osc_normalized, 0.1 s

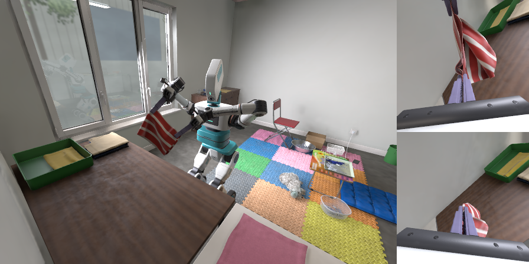R 619 -69 1181, 84 -3 -55, -44 -64 -63, 4. L 579 80 1058, 89 -24 -38, -44 -64 -63, 4. Base. Camera 1193 696 1478, -73 -55 -41, -61 79 3

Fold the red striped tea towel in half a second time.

[-0.004, -0.030, -0.054, 0.058, 0.028, -0.057, 0.92, 0.026, -0.002, -0.008, 0.058, 0.026, -0.051, 0.91, 0.000, 0.000, 0.000]
